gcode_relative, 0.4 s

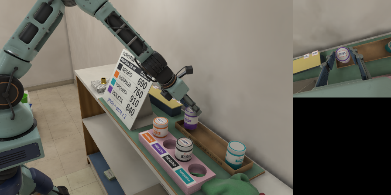R 658 -167 123, 65 -2 -76, -3 -100 0, 55. Base. Camera 69 -786 597, 46 76 -46, 86 -51 1

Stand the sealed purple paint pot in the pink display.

G91 G1 X-56.9 Y-31.0 Z26.1 A0.0 B0.0 C0.0 S49.6
